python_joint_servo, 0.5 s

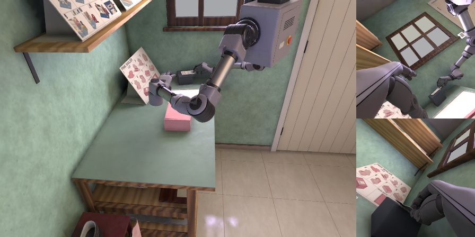R joints 11 18 62 140 -44 -123, 601 -229 882, 78 42 -46, 41 22 89, 0, tips 15 43 123, 21 54 125, 5 54 125, -11 51 121, -29 51 110. L joints -10 51 107 139 -52 -88, 422 244 1023, 34 -71 -61, -26 56 -79, 96, tips 15 12 123, 26 -105 124, 5 -106 126, -16 -107 122, -40 -102 103. Torso joints 532. Base. Camera -414 1143 1653, 54 -61 -58, -77 -64 -4
right.servo_j([0.195, 0.314, 1.090, 2.441, -0.760, -2.153])
right.gripper.move(0.000)
right.move_thumb(0.015, 0.043, 0.123)
right.move_index(0.021, 0.054, 0.125)
right.move_middle(0.005, 0.054, 0.125)
right.move_ring(-0.011, 0.051, 0.121)
right.move_little(-0.029, 0.051, 0.110)
left.servo_j([-0.171, 0.896, 1.862, 2.419, -0.907, -1.544])
left.gripper.move(0.096)
left.move_thumb(0.015, 0.012, 0.123)
left.move_index(0.026, -0.105, 0.124)
left.move_middle(0.005, -0.106, 0.126)
left.move_ring(-0.016, -0.107, 0.122)
left.move_little(-0.040, -0.102, 0.103)
torso.move(0.532)
base.move(0.000, 0.000, 0.000)

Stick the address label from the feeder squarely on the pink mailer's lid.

right.servo_j([-0.119, 0.492, 1.521, 2.614, -0.601, -2.116])
right.move_thumb(0.017, 0.055, 0.118)
right.move_index(0.020, 0.045, 0.121)
right.move_middle(0.005, 0.049, 0.123)
right.move_ring(-0.011, 0.050, 0.120)
left.servo_j([-0.170, 0.896, 1.862, 2.419, -0.908, -1.543])
left.move_index(0.026, -0.105, 0.125)
